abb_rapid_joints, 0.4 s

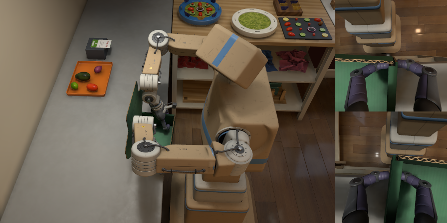R joints 97 10 -110 100 -71 22 89, 268 -117 6, -37 0 -93, -1 100 0, 5, tips 0 -10 129, 0 11 130. L joints 98 11 -110 101 -70 24 91, 268 123 13, -38 0 -93, -1 100 1, 10, tips 0 17 129, 0 -10 126. Torso joints 436. Base. Camera 225 843 1219, 3 -65 -76, -100 -5 0
T_ROB_R: MoveAbsJ [96.7,9.9,-109.7,100.5,-70.6,22.4,89.3], vmax, fine, tool0;
T_ROB_R: g_MoveTo 4.7;
T_ROB_R: Set_thumb [0.0,-9.8,128.6];
T_ROB_R: Set_index [0.0,11.5,130.2];
T_ROB_L: MoveAbsJ [98.4,10.6,-110.3,101.4,-70.3,24.0,90.7], vmax, fine, tool0;
T_ROB_L: g_MoveTo 10.3;
T_ROB_L: Set_thumb [0.0,16.5,128.8];
T_ROB_L: Set_index [0.0,-10.3,126.3];
Set_torso [435.9];
Set_base [0.0,0.0,0.0];

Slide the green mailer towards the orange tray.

T_ROB_R: MoveAbsJ [96.3,9.8,-110.3,99.5,-70.7,23.2,88.0], vmax, fine, tool0;
T_ROB_R: g_MoveTo 0.0;
T_ROB_R: Set_thumb [0.0,-0.2,122.1];
T_ROB_R: Set_index [0.0,-8.3,118.2];
T_ROB_L: MoveAbsJ [113.4,22.9,-103.7,124.0,-66.7,19.5,105.1], vmax, fine, tool0;
T_ROB_L: g_MoveTo 47.8;
T_ROB_L: Set_thumb [0.0,34.6,134.7];
T_ROB_L: Set_index [0.0,-35.4,136.2];
Set_torso [437.8];
Set_base [-0.1,0.2,0.0];
